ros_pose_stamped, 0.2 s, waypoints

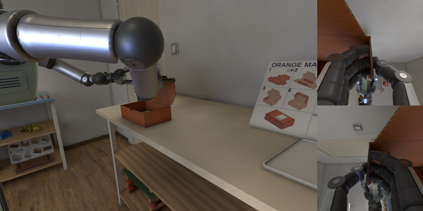R 629 -87 230, 72 69 3, 4 0 -100, 0, tips 0 -10 145, 23 8 146, 0 5 147, -23 3 144. L 631 91 231, 70 -72 4, -5 1 100, 0, tips 0 9 145, 23 -9 146, 0 -6 146, -23 -4 144. Base. Camera 56 -864 326, 57 78 -24, 80 -60 -7
right_pose: {position: {x: 0.6286, y: -0.0875, z: 0.2300}, orientation: {x: -0.646, y: 0.266, z: -0.291, w: 0.654}}
right_gripper: {position: 0.0000}
right_thumb: {thumb_x: 0.0000, thumb_y: -0.0097, thumb_z: 0.1448}
right_index: {index_x: 0.0230, index_y: 0.0076, index_z: 0.1458}
right_middle: {middle_x: 0.0000, middle_y: 0.0051, middle_z: 0.1467}
right_ring: {ring_x: -0.0230, ring_y: 0.0030, ring_z: 0.1441}
left_pose: {position: {x: 0.6309, y: 0.0913, z: 0.2310}, orientation: {x: 0.647, y: 0.251, z: 0.280, w: 0.663}}
left_gripper: {position: 0.0000}
left_thumb: {thumb_x: 0.0000, thumb_y: 0.0087, thumb_z: 0.1446}
left_index: {index_x: 0.0230, index_y: -0.0088, index_z: 0.1458}
left_middle: {middle_x: 0.0000, middle_y: -0.0064, middle_z: 0.1464}
left_ring: {ring_x: -0.0230, ring_y: -0.0037, ring_z: 0.1441}
base: {forward: 0.0000, left: 0.0000, turn_left: 0.000}

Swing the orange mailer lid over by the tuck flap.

right_pose: {position: {x: 0.6300, y: -0.0887, z: 0.2171}, orientation: {x: -0.623, y: 0.210, z: -0.344, w: 0.670}}
right_thumb: {thumb_x: 0.0000, thumb_y: 0.0174, thumb_z: 0.1284}
right_index: {index_x: 0.0230, index_y: -0.0037, index_z: 0.1401}
right_middle: {middle_x: 0.0000, middle_y: -0.0109, middle_z: 0.1388}
right_ring: {ring_x: -0.0230, ring_y: -0.0066, ring_z: 0.1396}
left_pose: {position: {x: 0.6343, y: 0.0936, z: 0.2202}, orientation: {x: 0.620, y: 0.198, z: 0.335, w: 0.681}}
left_gripper: {position: 0.0003}
left_thumb: {thumb_x: 0.0000, thumb_y: -0.0187, thumb_z: 0.1278}
left_index: {index_x: 0.0230, index_y: 0.0025, index_z: 0.1408}
left_middle: {middle_x: 0.0000, middle_y: 0.0066, middle_z: 0.1398}
left_ring: {ring_x: -0.0230, ring_y: 0.0079, ring_z: 0.1388}
base: {forward: -0.0001, left: 0.0000, turn_left: 0.000}
